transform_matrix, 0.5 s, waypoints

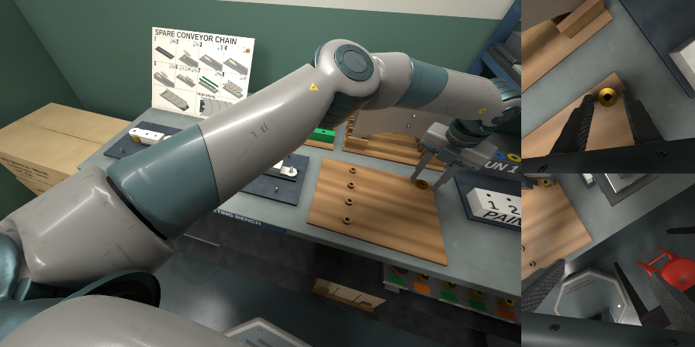R 420 -283 312, 7 -10 -99, -54 -84 4, 128. L 695 -211 34, 13 -5 -99, -38 -92 0, 44. Base. Head 26 48. Camera 127 32 513, 61 29 -74, 43 -90 0
right matrix: 0.837 -0.542 0.073 0.420 -0.535 -0.839 -0.097 -0.283 0.114 0.042 -0.993 0.312; gripper: 0.128
left matrix: 0.915 -0.382 0.128 0.695 -0.379 -0.924 -0.050 -0.211 0.137 -0.002 -0.991 0.034; gripper: 0.044
base: 0.000 0.000 0.000
head: 0.448 0.830

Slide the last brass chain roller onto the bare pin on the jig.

left matrix: 0.915 -0.383 0.130 0.696 -0.379 -0.924 -0.051 -0.211 0.140 -0.002 -0.990 0.023
